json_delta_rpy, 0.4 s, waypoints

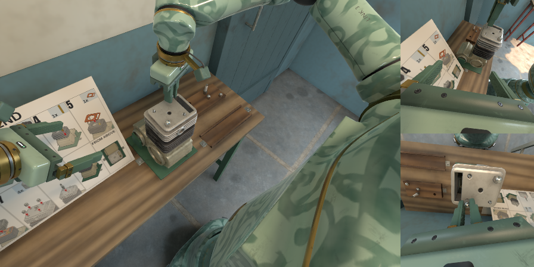R 473 -63 1018, 0 0 -100, -31 95 0, 12. L 490 185 1023, 15 -80 -58, -98 -19 1, 110. Base. Camera 177 209 1457, 30 -47 -83, -69 -71 15

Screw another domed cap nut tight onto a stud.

{"right": {"position": {"x": -1.1, "y": -0.3, "z": -9.2}, "rotation": {"roll": 0.1, "pitch": 0.0, "yaw": -7.0}, "grip": 0.07}, "left": {"position": {"x": 0.0, "y": -0.4, "z": 0.3}}, "base": {"forward": 0.0, "left": 0.1, "turn_left": 0.0}}
